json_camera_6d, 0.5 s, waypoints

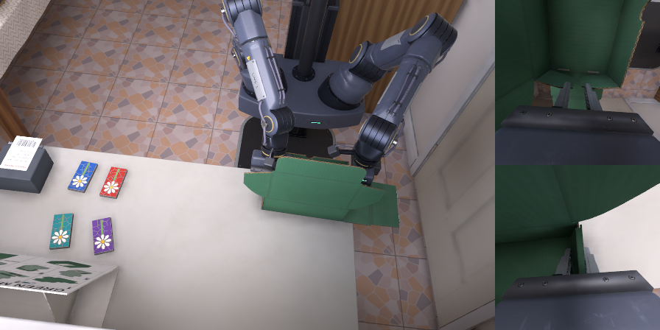R 58 77 1161, -10 86 50, -99 -14 5, 23. L 294 55 1132, -5 58 82, 14 -80 58, 27. Base. Camera 1790, 5 -57 -82
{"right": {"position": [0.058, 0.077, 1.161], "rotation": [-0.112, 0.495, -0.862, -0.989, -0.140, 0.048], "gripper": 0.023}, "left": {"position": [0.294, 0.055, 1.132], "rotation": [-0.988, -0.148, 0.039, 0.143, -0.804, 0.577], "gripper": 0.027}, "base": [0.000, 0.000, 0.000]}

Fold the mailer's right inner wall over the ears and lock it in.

{"right": {"position": [0.055, 0.077, 1.162], "rotation": [-0.105, 0.496, -0.862, -0.988, -0.149, 0.035], "gripper": 0.000}, "left": {"position": [0.294, 0.057, 1.138], "rotation": [-0.988, -0.149, 0.039, 0.144, -0.809, 0.570], "gripper": 0.028}, "base": [0.000, 0.000, -0.001]}
